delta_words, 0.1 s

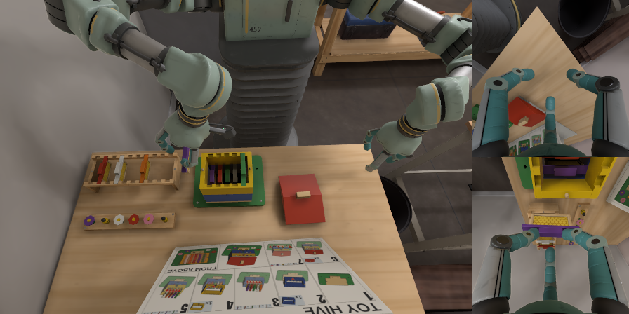R -153 495 275, -38 92 -1, -44 -19 -88, 36, tips 0 -28 147, 24 16 147, -19 11 145. L 387 601 303, 0 100 0, 98 0 -18, 59, tips 0 38 146, 33 -19 147, -33 -19 147. Base. Camera 705, -3 89 46, 100 3 0

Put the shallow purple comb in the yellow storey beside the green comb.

R right 64 up 20 near 11 tipaway 0 close 15t500504499i497493498m500500500 L right 0 open 1t500500500i500500500m500500500 B500500500
